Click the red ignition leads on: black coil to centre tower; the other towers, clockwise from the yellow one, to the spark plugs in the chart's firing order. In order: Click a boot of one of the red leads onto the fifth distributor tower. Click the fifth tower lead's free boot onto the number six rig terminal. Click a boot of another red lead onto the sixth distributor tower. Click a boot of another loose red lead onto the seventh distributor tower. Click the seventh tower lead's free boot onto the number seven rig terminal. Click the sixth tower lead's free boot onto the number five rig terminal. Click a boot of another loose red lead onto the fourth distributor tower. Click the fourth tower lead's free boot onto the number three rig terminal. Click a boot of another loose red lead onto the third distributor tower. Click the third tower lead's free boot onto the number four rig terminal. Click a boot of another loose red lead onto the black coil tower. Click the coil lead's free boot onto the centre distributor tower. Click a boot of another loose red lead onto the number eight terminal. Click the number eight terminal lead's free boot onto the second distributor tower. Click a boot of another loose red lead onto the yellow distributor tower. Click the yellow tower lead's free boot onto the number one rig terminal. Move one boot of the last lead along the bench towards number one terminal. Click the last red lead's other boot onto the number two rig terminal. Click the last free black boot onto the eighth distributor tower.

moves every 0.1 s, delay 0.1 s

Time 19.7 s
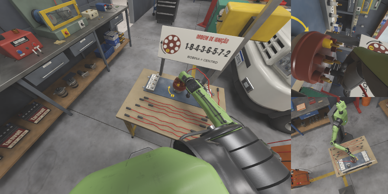C555 R583634392563545564428501570000t511546619i514572626m507545563r490543556e595608277 E482556

R497498501500501500500t501498500i500504500
R496495502t502484503m500499505r500499504
R496492504500502500500t504479504i501498500m500499506r500499505
R496490504500502500500t504479503i501494499m500500506r500499505
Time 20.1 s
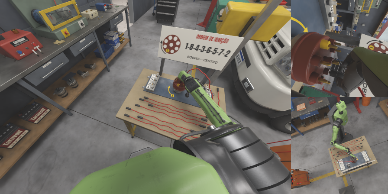C556 R582633392563545563429501570005t512541620i514576626m507545564r490542557e593609277 E482556

R497491503500502500500t502491502m500500506r500499505
R498494502m500499505r500499505
R499497501m500500502
Rt500501500i500499500m500500502
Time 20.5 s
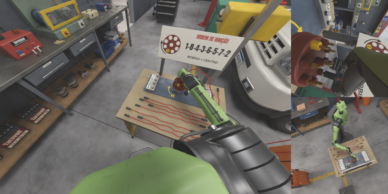C556 R580630394565545561431501572019t515523624i515571625m507544573r490541565e592609279 E482556

hold
hold
hold
hold
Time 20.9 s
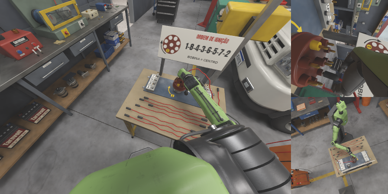C556 R580630394565545561431501572019t515523624i515570625m507544574r490541566e592609279 E482556

R501501500t500502500i500498500
Rt500504500i500496500
Ri500496500
Rt500504500i500495500
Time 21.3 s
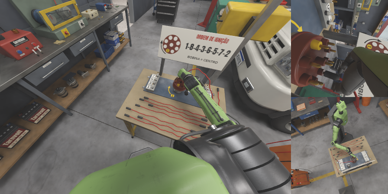C556 R581630394565545561431501572016t515525624i515569625m507544574r490541566e592609279 E482556

Rt500504500i500495500
Ri500495500
Rt500504500i501495500
Ri501495500
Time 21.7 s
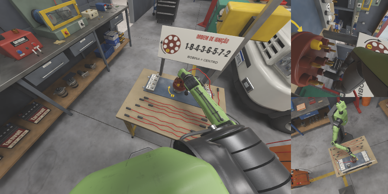C556 R581630394565545561431501572008t515530624i515563625m507544574r490541566e592609279 E482556

Rt500503500i501495500
Rt500504500i499500500
hold
Rt500506498i501491497
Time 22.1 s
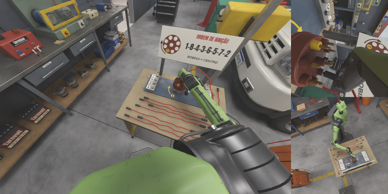C556 R581630394565545561431501572003t515533624i515560626m507544574r490541566e592609279 E482556

Rt502517494i504478492m500500497r500500498
Rt502520492i504475490r500500497
R501502500t503522491i505475489m500500497
R503506499t503526488i504471485m500500497r500500497
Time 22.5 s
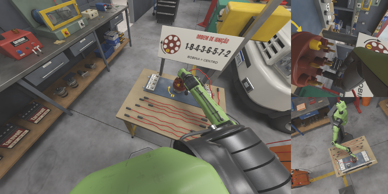C556 R581629394565545562431501572000t516535624i519558626m507544572r490541563e592609279 E482556

R504509499499499500500t503530486i504467482m500500497r500500497
R506511498t505535482i508463479m500500497
R508514497499499500500t506538478i509460474m500500497r500501497
R510516496t507542475i510456470m500500497
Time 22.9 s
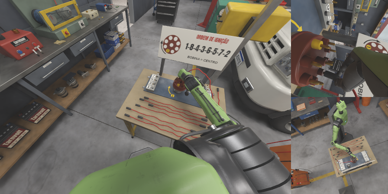C555 R581630394564544563430500571000t514537623i516558625m507544569r490541560e593609279 E482556

R512518495498499500500t508541475m500500497r500501497
R513520494t508539476i511453469m500500497
R513521494497500499500m500500497r500501498
R512521495497500499500t509532479m500501498
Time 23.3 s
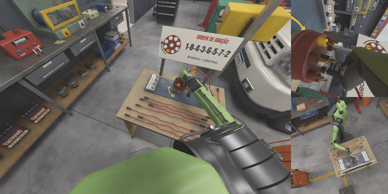C555 R583632393562544566428499569000t512545620i515566627m507544565r490542557e597607278 E482556

hold
hold
Rt512526483i513442467
hold
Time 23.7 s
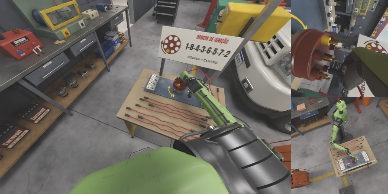C555 R585633393561544566427499568000t509550618i514571627m507545563r490543556e598606277 E482556

hold
hold
hold
R503511499497502499500t510523486i511445472
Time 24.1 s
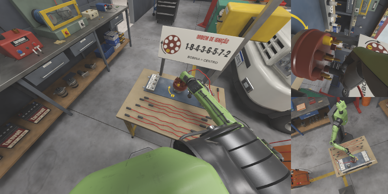C555 R585633393561544566427499568000t509551617i514571627m507545563r490543556e598606276 E482556

R500507500497503499500t505511495i505472493
R497504500t500499500i500501500
R496502501498502499500t500499500i499503500
R497501500t500499499i499504499
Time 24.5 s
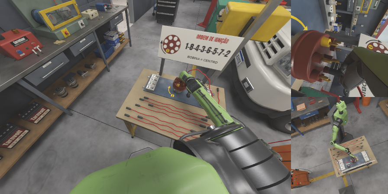C555 R583633392562544564428500570000t509548619i515571627m507545563r490543556e596607277 E482556

R496499499t501498499i500504499
R490496494500499500500t503488502m500499504r500499503
R485491487500497500500t506481505i501497499m500499506r500499505
R481487477499496500500i501494499m499500506r500499505
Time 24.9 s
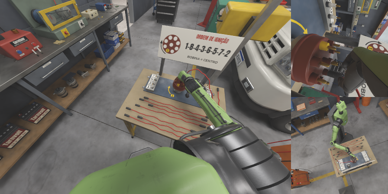C556 R580632390562545564428501569005t510540620i514576626m507545565r490542558e595608276 E482556

R480486469498498502500t504491503i501494499m499500506r500499506
R487491463494507507500t502496502m500499505r500499505
R496497460491516512500i500497500m500499504
R503501459491522514500m500500502
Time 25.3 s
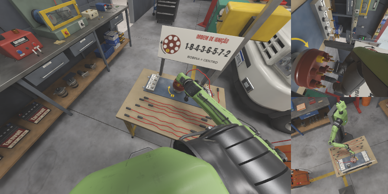C556 R573628377561553559431500572015t515526624i515570625m506543572r490541565e600604272 E482556

R507502459492525514500m500500501
R509500458494527513500m500500501
R510498458495528512500t500501500i500499500
R510496457497528511500t501507499i501494499m500501500
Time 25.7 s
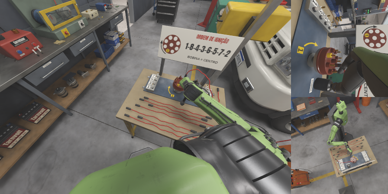C556 R576628361565569534456498590015t515526624i515568625m506543574r490541565e605600269 E482556

R510495457499529510500t500502500i500497500r500500501
R510494460500527508500t501511497i501489497m500500499r500500499
R510493464501525505500t500499500i499500500m500500501r500500501
R508492469502521504500t501507498i501494498m500500499r500500499
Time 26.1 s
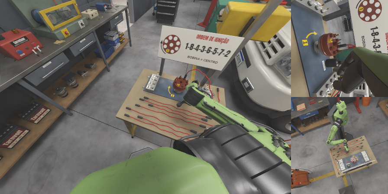C556 R580627341561579505498495600003t516533623i516560624m506544573r490541565e608596267 E482556

R507493474502517503500t499495501i499505501m500500501r500500501
R504495484501511501500t500506499i501494499m500500499r500500499
Rt501514496i502486496m500500497r500500497
Rt500496501i500503501m500500501r500500501
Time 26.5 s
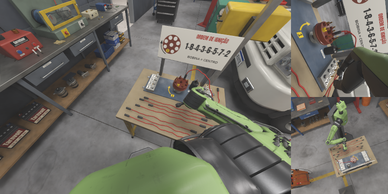C556 R582624331558581495519493598001t515535623i516559624m507544573r490541565e609594267 E482556

hold
Ri498510503m500500502r500500502
Ri499504501
R500500500 B500500495
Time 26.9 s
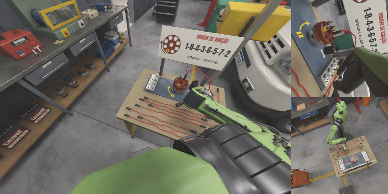C556 R582624331559581494519493598009t515530624i515563625m507544574r490541566e609595267 E482556

B500500482
B500500464
R501500499 B500500447
B500500438
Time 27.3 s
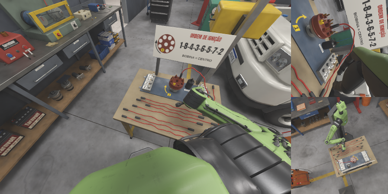C556 R582624331559581494519493598010t515529624i515564625m507544574r490541566e608594269 E482556

R501500499 B500500437
B500500445
R499500500 B500500459
B500500478
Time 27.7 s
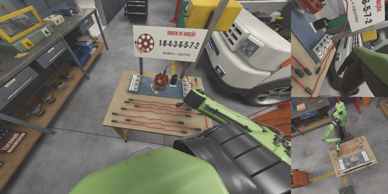C556 R582624331559581494519493598010t515529624i515564625m507544574r490541566e608594269 E482556

hold
R499500501
hold
hold
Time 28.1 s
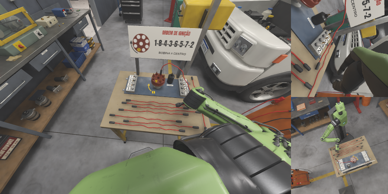C556 R582624331559581494519493598010t515529624i515564625m507544574r490541566e609594267 E482556

hold
R511507512502510502500
R522514524504520504500
R528519531505526506500
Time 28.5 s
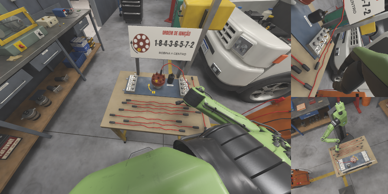C555 R585626335556582490528492596010t515529624i515564625m507544574r490541566e608595268 E482556

R529521531506528507500
R528522527505528507500
R526522523505527507500
R522523520504526507500
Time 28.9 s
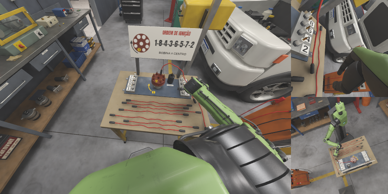C556 R596635345541588476563491577010t515529624i515564625m507544574r490541566e601603274 E482556

R518524518503525507500
R513522515502523507500
R509520512502520506500
R506517508501516505500
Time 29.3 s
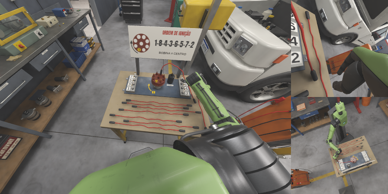C556 R601644352524592469585496553010t515529624i515564625m507544574r490541566e592607283 E482556

R503514505501512503500
R501507502501507502500
R500502501
hold
